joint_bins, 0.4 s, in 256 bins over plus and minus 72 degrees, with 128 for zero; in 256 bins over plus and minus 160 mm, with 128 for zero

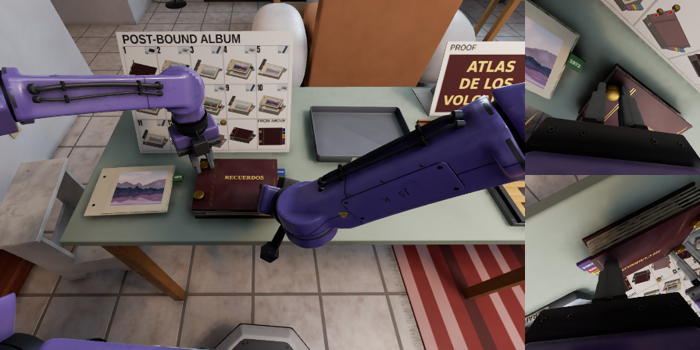R joints 142 10 47 133 45 46 -47, 423 9 63, 59 27 -76, -2 95 32, 0. L joints 124 38 52 102 -42 -84 -74, 505 177 63, 0 0 -100, 51 -86 0, 23. Torso joints 657. Base. Head 4 53. Camera 123 5 545, 60 4 -80, 7 -100 0

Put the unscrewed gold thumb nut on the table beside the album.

128 128 128 128 128 128 128 0 140 119 112 128 136 142 197 36 128 128 128 128 128 128
